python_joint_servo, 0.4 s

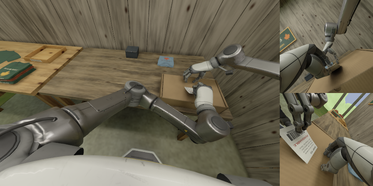R joints 70 70 -82 82 -46 55 100, 630 -259 92, 7 3 -100, 6 100 4, 33, tips 15 27 135, 25 76 135, 6 76 135, -11 76 132. L joints 69 -8 -90 97 -16 -115 98, 493 -254 134, 71 -4 -71, -70 4 -71, 17, tips 16 -34 135, 25 -67 136, 7 -67 135, -11 -43 71. Torso joints 644. Base. Head 9 52. Camera 129 9 536, 61 9 -78, 15 -99 0
right.servo_j([1.222, 1.218, -1.424, 1.428, -0.801, 0.969, 1.742])
right.gripper.move(0.033)
right.move_thumb(0.015, 0.027, 0.135)
right.move_index(0.025, 0.076, 0.135)
right.move_middle(0.006, 0.076, 0.135)
right.move_ring(-0.011, 0.076, 0.132)
left.servo_j([1.204, -0.144, -1.568, 1.687, -0.283, -2.015, 1.714])
left.gripper.move(0.017)
left.move_thumb(0.016, -0.034, 0.135)
left.move_index(0.025, -0.067, 0.136)
left.move_middle(0.007, -0.067, 0.135)
left.move_ring(-0.011, -0.043, 0.071)
torso.move(0.644)
base.move(0.000, 0.000, 0.000)
head.move(0.150, 0.900)

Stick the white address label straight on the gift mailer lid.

right.servo_j([1.226, 1.224, -1.419, 1.431, -0.797, 0.976, 1.743])
right.gripper.move(0.041)
right.move_thumb(0.014, 0.019, 0.135)
left.servo_j([1.206, -0.143, -1.572, 1.686, -0.288, -2.016, 1.714])
left.gripper.move(0.000)
left.move_thumb(0.017, -0.051, 0.129)
left.move_index(0.024, -0.059, 0.133)
left.move_middle(0.007, -0.060, 0.132)
left.move_ring(-0.011, -0.043, 0.068)
